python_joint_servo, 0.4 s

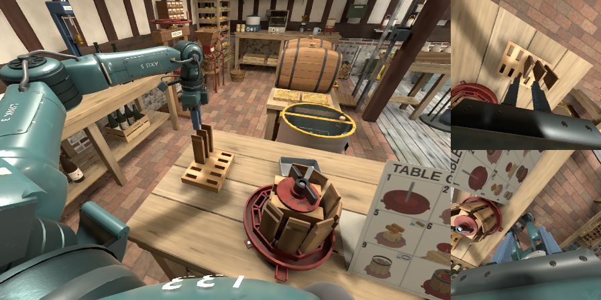R joints 134 63 -95 123 -53 108 -88, 297 -249 369, -1 -1 -100, -46 -89 1, 52. L joints 105 57 -102 83 -81 91 -40, 508 368 218, 0 -1 -100, 91 41 0, 26. Torso joints 394. Base. Head 29 40. Camera 104 41 532, 67 37 -64, 48 -88 0
right.servo_j([2.346, 1.104, -1.661, 2.154, -0.930, 1.880, -1.530])
right.gripper.move(0.052)
left.servo_j([1.841, 1.003, -1.785, 1.455, -1.420, 1.594, -0.705])
left.gripper.move(0.026)
torso.move(0.394)
base.move(0.000, 0.000, 0.000)
head.move(0.498, 0.701)

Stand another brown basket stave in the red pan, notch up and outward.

left.servo_j([1.794, 1.023, -1.780, 1.439, -1.443, 1.564, -1.016])
